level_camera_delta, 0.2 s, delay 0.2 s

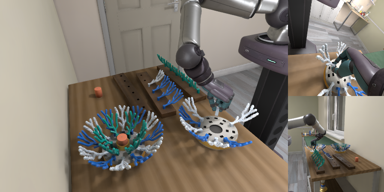R 246 432 526, 5 100 5, 94 -3 -35, 1, tips 15 35 124, 16 56 125, 7 46 63, -10 43 56, -22 42 51. Base. Camera 508, -3 57 82, 100 6 0

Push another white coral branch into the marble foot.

R503504497500499500499t501513496i502486495m500499500r500500500l501500501 B500500500
